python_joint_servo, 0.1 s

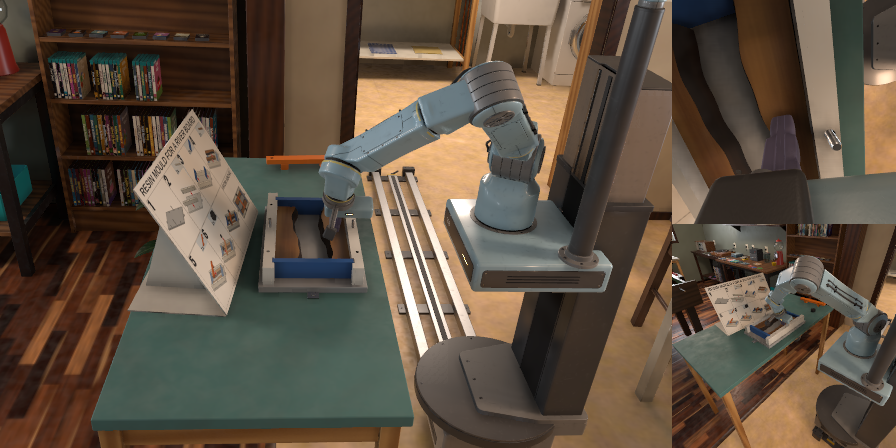R joints -62 52 -57 113 19 50 68, 496 119 853, 2 -35 -94, -100 0 -2, 0. Torso joints 477. Base. Camera 598 1338 1555, -7 -87 -49, -100 6 5
arm.servo_j([-1.088, 0.910, -1.001, 1.966, 0.337, 0.878, 1.184])
arm.gripper.move(0.000)
torso.move(0.477)
base.move(0.000, 0.000, 0.000)

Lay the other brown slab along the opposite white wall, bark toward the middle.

arm.servo_j([-1.087, 0.914, -0.992, 1.978, 0.346, 0.870, 1.183])
